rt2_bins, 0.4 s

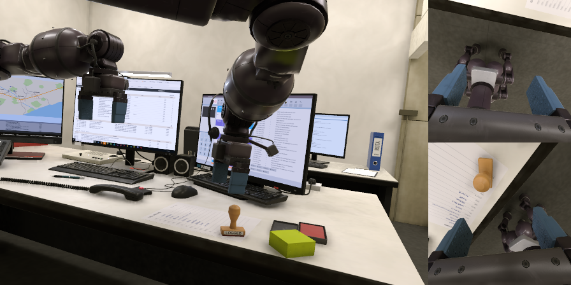R 618 -373 142, -3 7 -100, -72 -69 -2, 94. L 527 -54 277, 0 0 -100, 0 -100 0, 94. Camera -80 -614 294, 92 38 -8, 38 -92 8

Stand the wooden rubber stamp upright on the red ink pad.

0 145 129 136 120 127 123 0 128 128 128 128 128 128 0
